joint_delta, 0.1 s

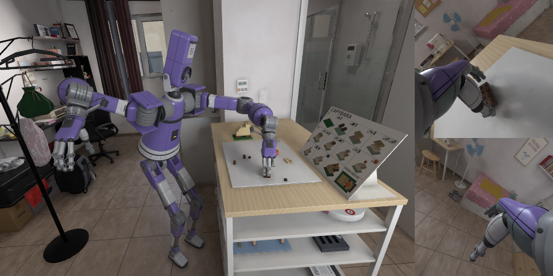R joints 87 142 -52 121 -88 68 -132, 209 -572 266, 0 0 -100, 54 -84 1, 96, tips 15 -12 123, 21 106 124, 4 106 125, -13 107 122. L joints 107 28 -88 72 99 -51 -25, 608 30 40, 0 0 -100, -44 90 0, 79, tips 15 0 124, 24 -93 126, 6 -94 125, -10 -40 66. Torso joints 435. Base. Camera 911 -788 553, -57 73 -38, 80 60 -6

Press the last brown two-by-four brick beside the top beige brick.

Rt500500500 L488498500495495508494501t500501500m500499500r500500499 B500500500
